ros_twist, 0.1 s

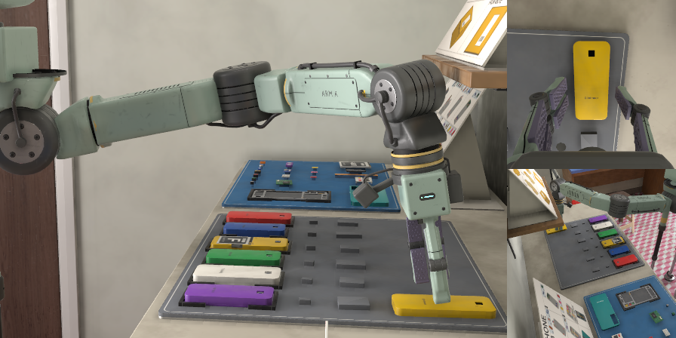R 817 -312 48, 19 -2 -98, -10 -99 0, 69. Base. Camera 551 -1239 369, 3 98 -19, 100 -3 1

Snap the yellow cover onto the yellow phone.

twist: {linear: {x: -0.001, y: -0.004, z: -0.003}, angular: {x: 0.00, y: 0.00, z: 0.00}}
gripper: {position: 0.068}
cmd_vel: {linear: {x: 0.000, y: 0.000}, angular: {z: 0.00}}
